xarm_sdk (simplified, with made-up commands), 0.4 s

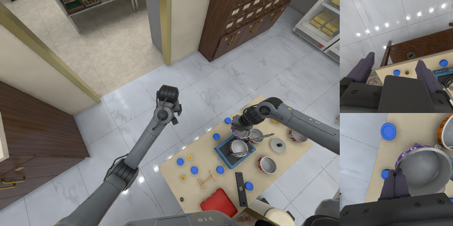R 379 -424 135, 0 0 -100, -51 -86 0, 5. L 463 -28 261, 0 0 -100, 0 -100 0, 94. Base. Camera 216 -6 912, 36 -4 -93, -11 -99 0
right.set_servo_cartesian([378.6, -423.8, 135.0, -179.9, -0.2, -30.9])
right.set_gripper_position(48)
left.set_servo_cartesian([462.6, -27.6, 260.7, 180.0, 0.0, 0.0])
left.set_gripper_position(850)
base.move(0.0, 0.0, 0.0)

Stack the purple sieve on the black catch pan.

right.set_servo_cartesian([310.6, -405.9, 139.9, -180.1, 0.0, -45.4])
right.set_gripper_position(3)
left.set_servo_cartesian([462.4, -27.8, 260.6, 180.0, 0.0, 0.0])
base.move(0.1, 0.0, 0.0)
